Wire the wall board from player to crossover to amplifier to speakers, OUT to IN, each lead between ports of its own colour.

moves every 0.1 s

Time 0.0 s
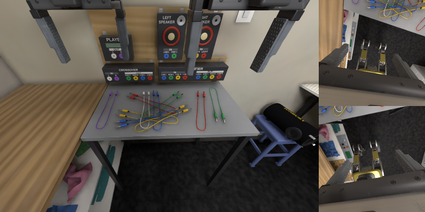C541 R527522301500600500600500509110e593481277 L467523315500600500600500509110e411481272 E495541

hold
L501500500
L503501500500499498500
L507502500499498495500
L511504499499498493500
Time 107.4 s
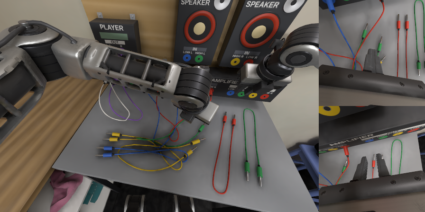C549 R574576335507591541599500483023e623520264 L532586315530588538578501437000e446528309 E500549

L524539495499502500500e527521497
R500500500 L516533500e518519497
L510524502499500500524e509513498
L504512502e504506499
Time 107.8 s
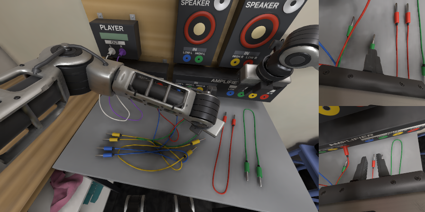C549 R574576335507591540599500483023e623520264 L540601314530588536576500435000e454536307 E500549

L501503501e499501500
Le499501500
hold
hold
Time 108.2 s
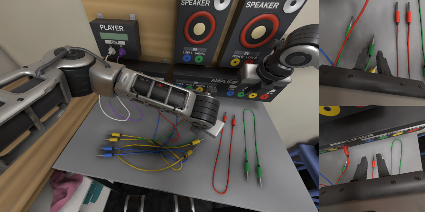C549 R574576335507591541599500483023e623520264 L540602314530588536576500435024e455536307 E500549

hold
L501509502
L503517504
L503517503
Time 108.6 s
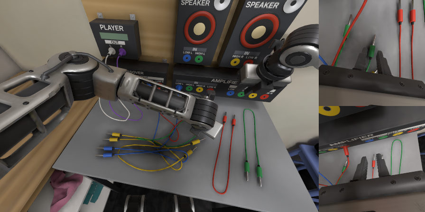C549 R574576335507591541599500483023e623520264 L541606315530588536576500436024e455539307 E500549

L502512502
L501507501
L500504501
hold
hold
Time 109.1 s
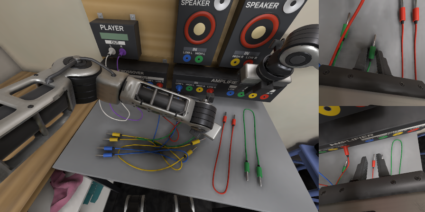C549 R574576335507591541599500483023e623520264 L541608316530588536576500435024e456541307 E500549

L500502500500500500476
hold
hold
hold
L499501500
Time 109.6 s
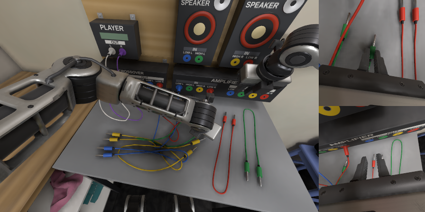C549 R574576335507591541599500483023e623520264 L542608316531588536576500435012e456541307 E500549

L495493497
L489483493500499500500
L480470490499496499500e481480505
R498499500 L470462489498494499500
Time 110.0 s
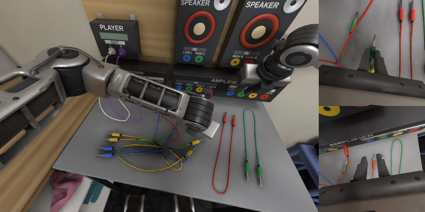C549 R574576335507591541599500483023e623520264 L535599312530588537579499438012e451537308 E500549

R491497500500501500500 L463462493497491499500
R481497499500502500477 L458466498496488498500
R467502499500506499500e482489530 L453472503496486497500
R456508499500511498500 L451477508496484497500
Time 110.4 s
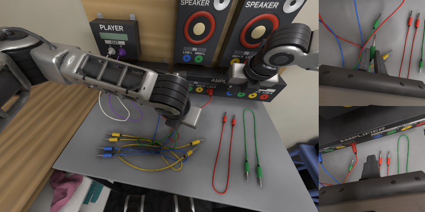C549 R563576335510591540597499476000e619518271 L516585312527589537588493453012e434529308 E500549

R454511499501515498500 L449480512496484497500e451487489
R457512499502517498500 L449483513496485496500
R460513499502518499500e457498542 L450483513496486496500
R462514499502518500500e455500537 L450483514497487497500
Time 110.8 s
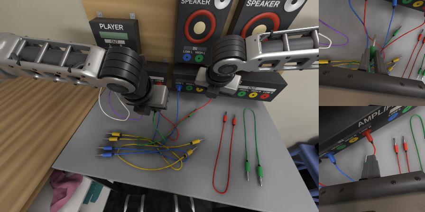C549 R545581334523590538588498453000e602516290 L494577318524590538596485475012e412525301 E500549

R464519500502518500500e456507532 L450484514498491498500
R465525501502517500500e454513528 L451486512498494498500
R470533504502515500500 L461487510
R479539506502513500500 L473491507500499500500
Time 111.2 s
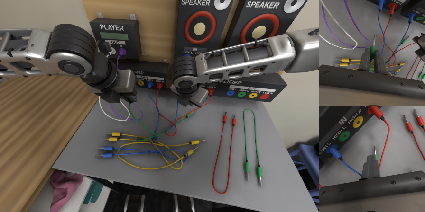C549 R531594335532588534574499433000e582521303 L476571323524590538597482483012e393523289 E500549

R491536506501508501500 L487496504
R500527504
R506515498
R509507492501500500524
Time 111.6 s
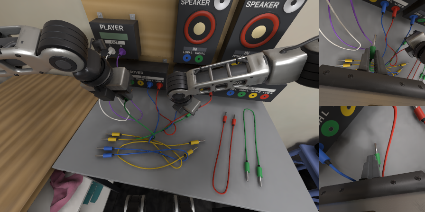C549 R531604336533588533571500429000e578529305 L474571323523590538597482483012e391523286 E500549

R509503491
R507501493
R504500496
hold
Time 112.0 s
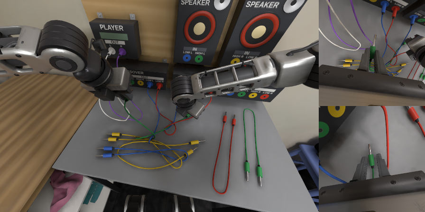C549 R533604333533588533571500429024e581529304 L474571323523590538597482483012e391523286 E500549

hold
hold
R498499500500502500500
R496499499500504500500
R495500498499504500500
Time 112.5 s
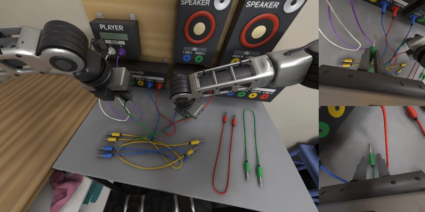C549 R532604333535588532568500427024e580529304 L474571323523590538597482483012e391523286 E500549

R496501498499504500500
R498505500
R501510501e496504501 L500500502
R502511501e499503500 L503504509501500502500
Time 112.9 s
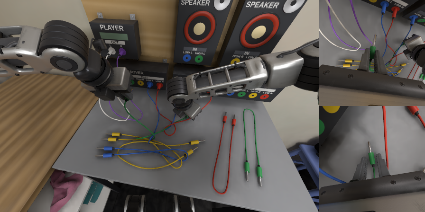C549 R532607333536588530566499425024e578531305 L474571324523590538597483483012e391523286 E500549

R501509501e500503500 L507509519502500505500
R500506501 L510515532503499507500
R500503500500500500476 L509521542505499508500
L501523545506500508500
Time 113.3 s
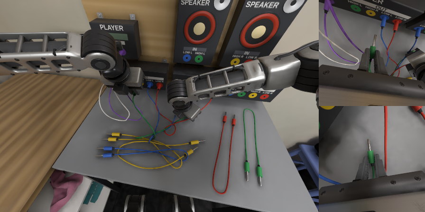C549 R532608333535588531566500425012e578531305 L477579338513589543598494483012e400525294 E500549

L489524541505500507500
R500498499500497500500 L470519527503500504500e490506493
R499493499500493500500 L458514513502500502500e474504482
R498487498500489501500 L469513510e483504487
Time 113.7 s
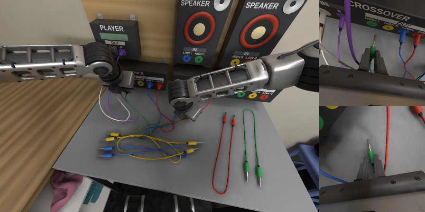C549 R532607333533588533571500429012e579530305 L465587349508588547598500483012e397528293 E500549

R498483498499486501500 L489515512
R499482499498484501500 L500510509
R498481499499483501500 L500504503
R497480500500483500500
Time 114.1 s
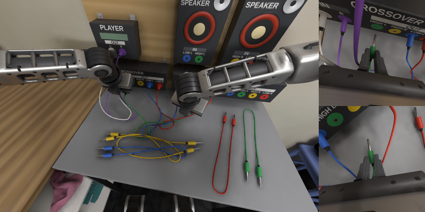C549 R531599332523589538586500449012e585525302 L464590352508588547598500482012e397530292 E500549

R497480502500484500500
R497480505500484500500
R497480506501484500500e510485493
R498482510501484500500e508485493
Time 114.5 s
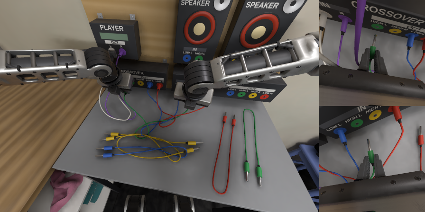C549 R529590334513589544596500471012e589519299 L464590352508588547598500483012e397530292 E500549

R499486513502485499500e508492494
R501498516501491500500e505500497
R502508515500496500500
R502508509
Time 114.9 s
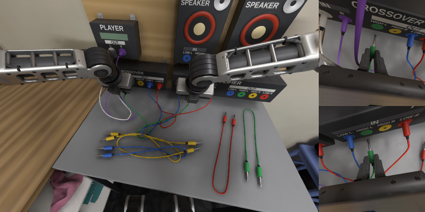C549 R530590340508589546599500483012e592518298 L464590352508588547598500483012e397530292 E500549

R500503503
hold
R500500500
hold
L501500501
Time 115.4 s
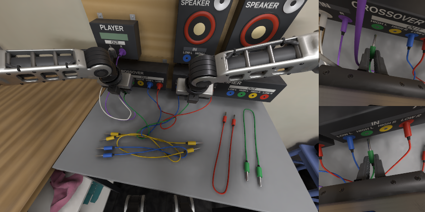C549 R530590340508589546599500483012e591518298 L464590352508588547598500483012e397530292 E500549

R501500505501500500500 L502500506
R503500509 L503499511
R503500511 L503500513
R502500511 L502500512
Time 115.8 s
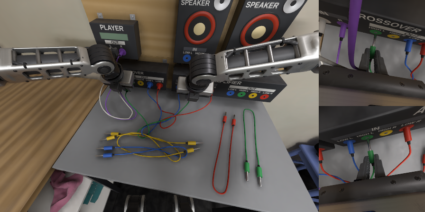C549 R531590344508588546599500483012e592519298 L465590356508588546598500483012e399530294 E500549

R501499509 L501500511
R501500507501500500500 L501499510
R501500506 L502499511
R501499505 L502499513
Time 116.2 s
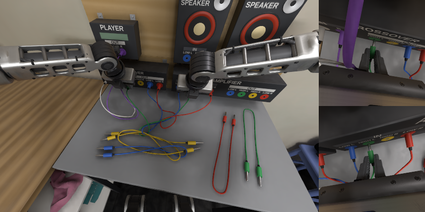C549 R531590347508588547599500483012e591519299 L465590360508588546598500483012e401530296 E500549

R502499510 L502499517502500499500
R503499515 L502498518
R504498517 L502498520
R505498519503500500500 L501497518503499500500
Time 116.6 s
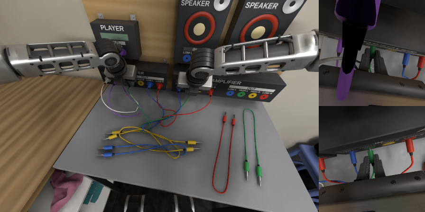C549 R532590350508589546599500483012e591520299 L466590364508589545598500483012e404531298 E500549

R505498520 L501497518
R505497520 L501497519
R505497521
R506497523505501499500 L501497519
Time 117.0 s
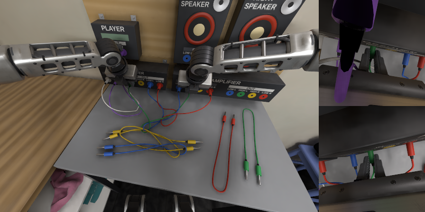C549 R532590353507589545599500483012e591520301 L466590365508589545599500483012e405531299 E500549

Re497496501
hold
hold
R503498512505501500500 L501498510503500499500e498496499
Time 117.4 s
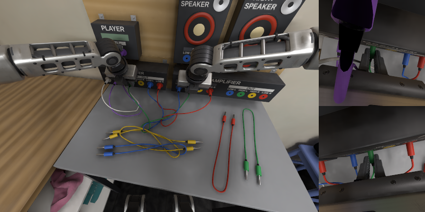C549 R532590353508589544599500483012e590519301 L466590365508589545599500483012e405531299 E500549

R501499502504501500500 L500499502502500500500e495495497
R500500499 L500500500
R500500499502500500511 L501500500501500500511
hold
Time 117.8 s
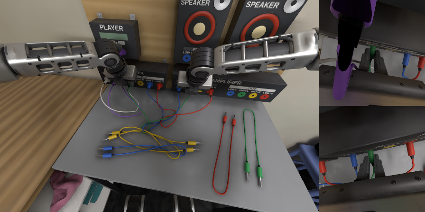C549 R532590351508588547599500483012e591519299 L466590363508588546599500483020e403530297 E500549

hold
hold
R500498499 L499498499
R499490495 L498490495
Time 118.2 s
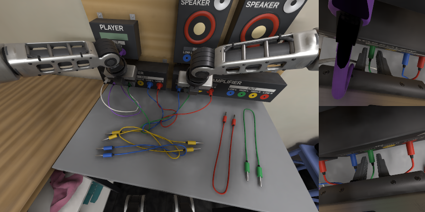C549 R532590350508588547599501483023e591519298 L466590363508588546599500483023e403530297 E500549

R498482489 L498481490500500500497
R497480485 L499477488
R496482480500501499500 L499477487500501500500
R492483468499504499500e497486499 L498470484500504501500
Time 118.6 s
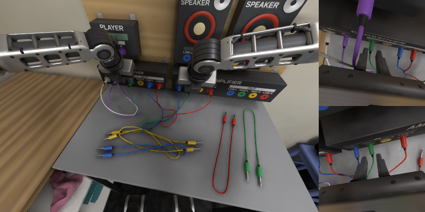C549 R531582344508588547598500482023e592515297 L465580358508588546598500482020e400526294 E500549

R488484454497507499500e490485502 L497461479500508501500
R486488447496511499500e483488506 L497456476500512502500
R485493446496514499500e476490509 L497457475499515503500
R485496446495516498500e470493512 L499463474499516502500
